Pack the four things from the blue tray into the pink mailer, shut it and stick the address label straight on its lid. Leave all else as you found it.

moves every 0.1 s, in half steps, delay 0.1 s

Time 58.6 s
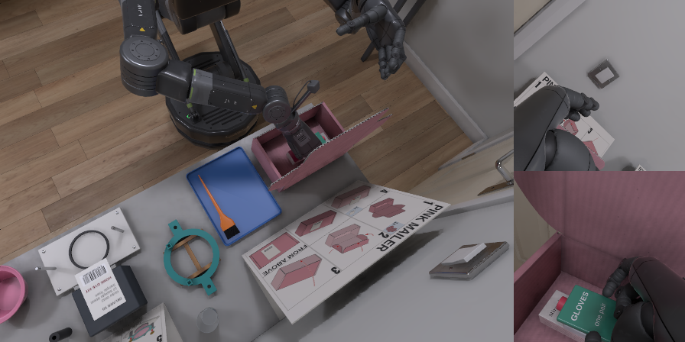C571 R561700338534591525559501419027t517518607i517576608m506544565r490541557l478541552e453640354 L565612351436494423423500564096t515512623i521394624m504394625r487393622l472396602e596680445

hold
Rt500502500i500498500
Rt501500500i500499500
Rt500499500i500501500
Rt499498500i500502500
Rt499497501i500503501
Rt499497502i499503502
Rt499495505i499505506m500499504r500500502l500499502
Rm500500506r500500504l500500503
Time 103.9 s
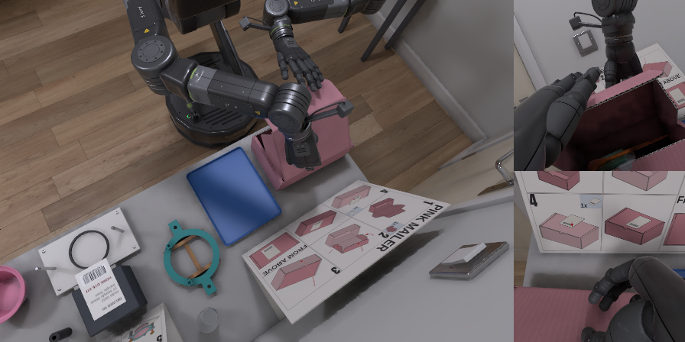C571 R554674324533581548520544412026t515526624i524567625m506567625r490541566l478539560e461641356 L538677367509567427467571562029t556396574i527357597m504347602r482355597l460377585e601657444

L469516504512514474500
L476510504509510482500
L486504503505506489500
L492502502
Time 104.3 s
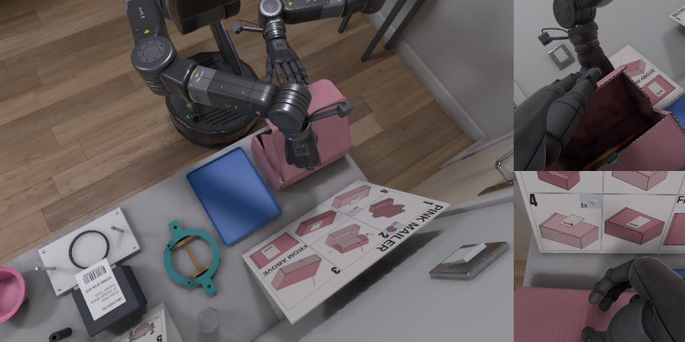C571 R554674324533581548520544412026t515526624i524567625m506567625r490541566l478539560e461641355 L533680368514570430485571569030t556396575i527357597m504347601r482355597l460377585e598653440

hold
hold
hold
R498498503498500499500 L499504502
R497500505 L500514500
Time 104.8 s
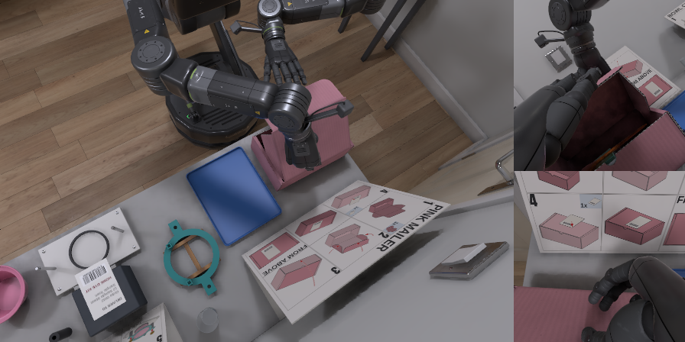C571 R554674324533581548520544412026t515526624i524567625m506567625r490541566l478539560e461641355 L532680368514570430486571569030t556396575i527357597m504347601r482355597l460377585e598653439

R496502507497500498500 L500526500496500500500
R495504508495500497500 L499534497494500498500e498524499
R494504510493500496500 L499540497494500498500e497526498
R494502510493498496500 L499538497494500498500e496528500
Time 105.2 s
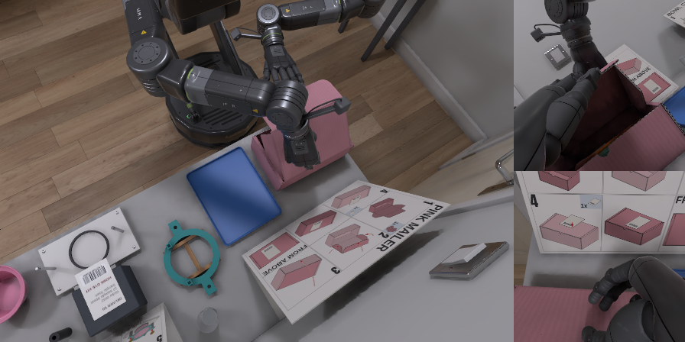C571 R553674325535582546520541411025t515527624i524567625m506567625r490541566l478539560e459642355 L532686367514569429486573567030t556396575i527357597m504347601r482355597l460377585e597657439

R495502508t498498500 L500538496493500500500e497532501
R496502507496500500500 L503534492491500499500
R497502505495500497500t498497500 L505534489489500498500l499500500
R497500505495500497500 L506530487489500498500
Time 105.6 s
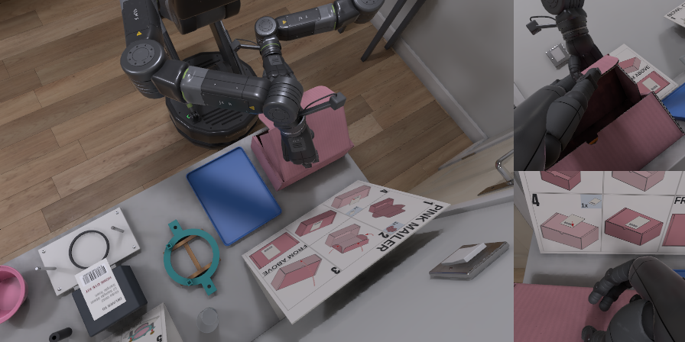C571 R552675326536583543521538410025t515527624i524567625m506567625r490541566l478539560e456642354 L533694366515564425487577563030t556396575i527357597m504347601r483355597l460377585e597663439

R496502507495500497500 L504530486490500496500r500501501
R497502508495500497500 L504530486489500498500m500501502l500501501e494520498
R497502508495500497500t497497501 L507528485491500499500m500501502
R496502507495500497500 L507526485491500499500r500502503
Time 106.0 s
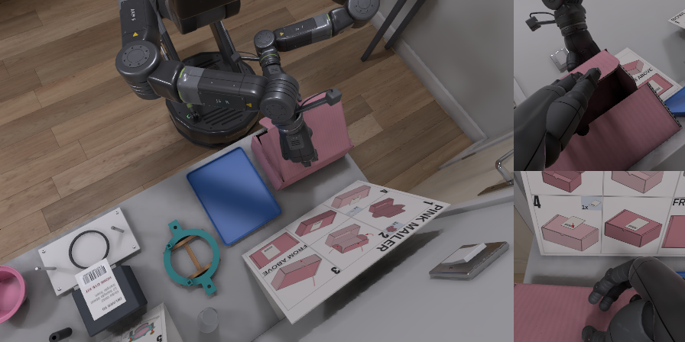C571 R552676327538583540522534409024t515527624i524567625m506567625r490541566l478539560e453643353 L534700362516557420489582556030t556396575i527357597m504346601r483354595l460377585e595669438

R495504508493500496500t498496501 L507524485494500498500m500501501
R495504508493500496500 L506524487496502500500r499502503
R496506510493500496500 L505522489496502500500r499502503
R496506510492500495500t497495501 L504520490496500500500
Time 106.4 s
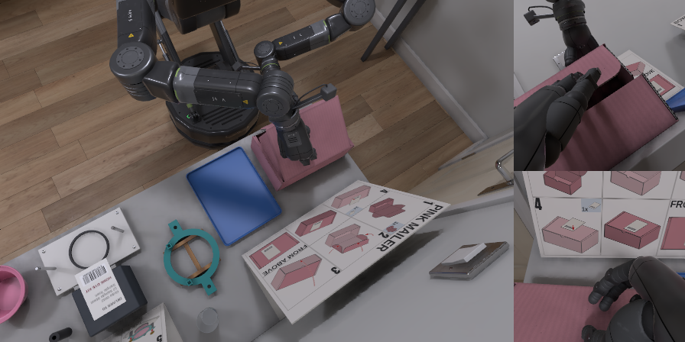C571 R551677328540584536523529407024t516528624i524567625m506567625r490541566l478539560e450644353 L535705360517552416490585551030t556396575i527357597m504346601r482354596l460377585e594673439

R495508511490500496500 L503518492m500501502r500503503e494510494
R495508511490500496500 L502518494497500501500r500505505e494506494
R495508508492500495500t497494500 L501516498
R495508508492498495500 L500514500m499500500r500502502
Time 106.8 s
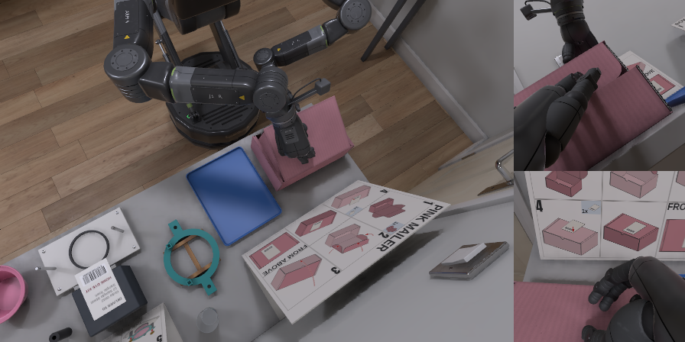C571 R551678329543585531523523405024t515528624i524567625m506567625r490541566l478539560e447645352 L535709358517549414491587548030t556396575i527357597m505346602r482356598l460377585e593676438

R495510511490500494500t497494500 L498512503m499501500
R495510511488500493500 L498508503
R494512513487500494500t497494501e482502498 L497502505m499500499
R495514511489500495500 L496498507m499499498r499500500
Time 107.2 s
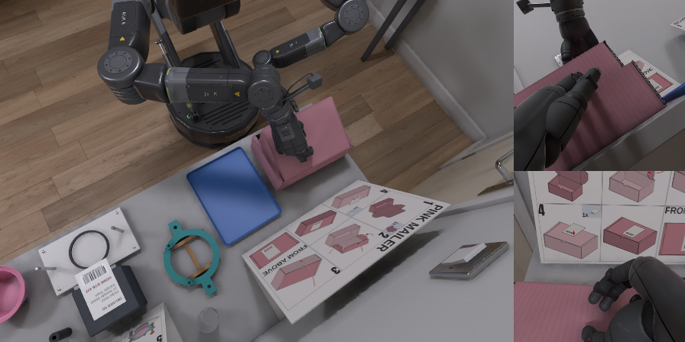C571 R550680330547585525524514404025t515527624i524567625m506567625r490541566l478539560e443646351 L535711359517549414490587548028t556396575i527357597m504349605r482357599l460377585e592678438

R495516511487500494500 L493494512r500499498
R495518511488498493500t496493501 L492492516m499497495r500498498
R495518511488498493500t496493501 L491492522m500496494
R495514511486500491500 L487490527
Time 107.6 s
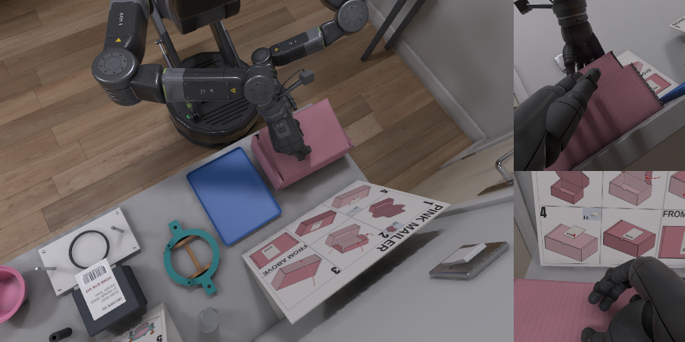C571 R549683332551584518525505403027t515525624i524567625m506567625r490541566l478539560e440647351 L533711362517549415490587548028t556396575i527357597m504350607r482355597l460377585e592678438

R495514511485500493500 L489484529m501496496e503494499
R495514511486500491500t497496501 L495476530
R495514508486500491500 L501472529m500497496
R496516507488500493500t497497501 L502472527m500498497
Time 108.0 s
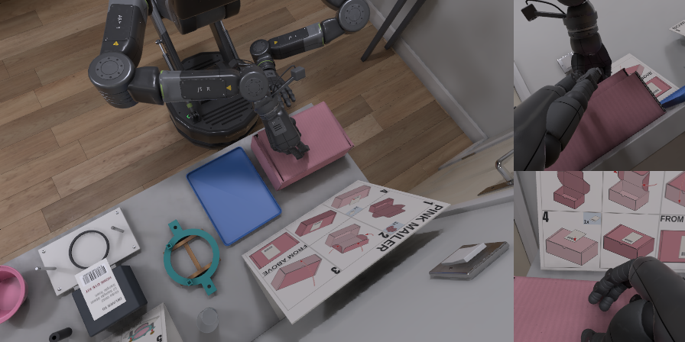C571 R549685333555583510525495403028t514524625i524567625m506567625r490541566l478539560e437650351 L532708367517550415490587549030t556396575i527357597m505347603r482355597l460377585e593678439

R498512506490500494500t498498500 L502476520m500500499
R498512506493500496500t498499500 L500482514
R500508504t498499500 L502490508m500501501
R498504503496500500500t499499500
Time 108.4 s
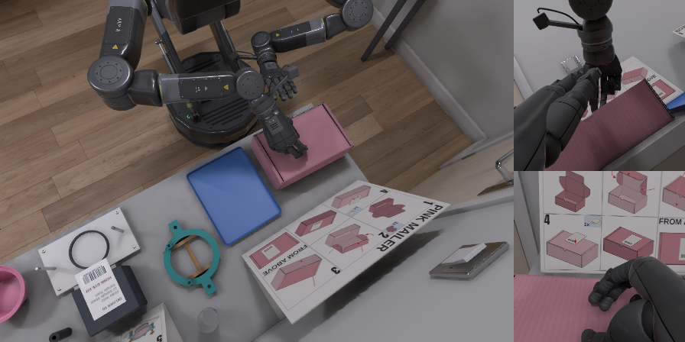C571 R548688334558581505525488404027t514525625i524567625m506567625r490541566l478539560e435654351 L532704371517550415490587549030t556396575i527357597m504347602r482355597l460377585e595676441

R499504502t499499500
Rt499499500
hold
Rt498500500
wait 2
